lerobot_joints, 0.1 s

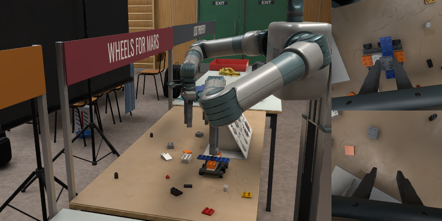R joints 78 52 -99 128 -107 80 -109, 453 -239 102, 0 0 -100, 12 -99 0, 51. L joints 70 35 -94 136 68 -92 79, 383 120 100, 0 0 -100, 38 93 0, 30. Torso joints 736. Base. Camera 612 1474 623, -3 -97 -26, -100 3 -1
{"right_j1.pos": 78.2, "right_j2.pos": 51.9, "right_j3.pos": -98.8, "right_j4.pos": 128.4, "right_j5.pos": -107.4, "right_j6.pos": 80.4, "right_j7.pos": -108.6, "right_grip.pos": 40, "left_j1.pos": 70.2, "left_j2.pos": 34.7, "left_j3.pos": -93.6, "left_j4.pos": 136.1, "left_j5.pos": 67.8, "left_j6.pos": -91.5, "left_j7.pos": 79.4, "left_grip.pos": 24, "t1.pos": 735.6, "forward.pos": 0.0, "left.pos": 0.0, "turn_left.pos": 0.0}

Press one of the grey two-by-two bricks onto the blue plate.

{"right_j1.pos": 78.2, "right_j2.pos": 51.9, "right_j3.pos": -98.8, "right_j4.pos": 128.4, "right_j5.pos": -107.4, "right_j6.pos": 80.4, "right_j7.pos": -108.5, "right_grip.pos": 40, "left_j1.pos": 69.8, "left_j2.pos": 34.8, "left_j3.pos": -93.9, "left_j4.pos": 136.0, "left_j5.pos": 67.2, "left_j6.pos": -91.4, "left_j7.pos": 79.3, "left_grip.pos": 0, "t1.pos": 735.6, "forward.pos": -0.1, "left.pos": 0.0, "turn_left.pos": 0.0}
